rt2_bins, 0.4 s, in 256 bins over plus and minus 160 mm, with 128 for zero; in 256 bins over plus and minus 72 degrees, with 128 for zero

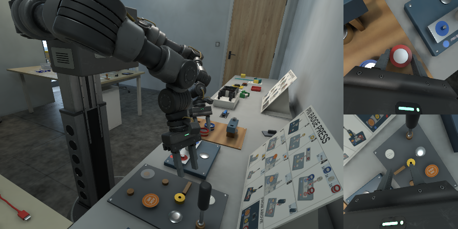R 581 -210 97, 32 -15 -94, -42 -91 0, 46. L 507 198 23, 36 -36 -86, -71 -71 0, 55. Base. Camera 724 -625 451, -40 83 -38, 89 45 3

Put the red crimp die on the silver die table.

0 128 128 127 128 128 127 148 110 92 155 128 128 143 147 128 128 128
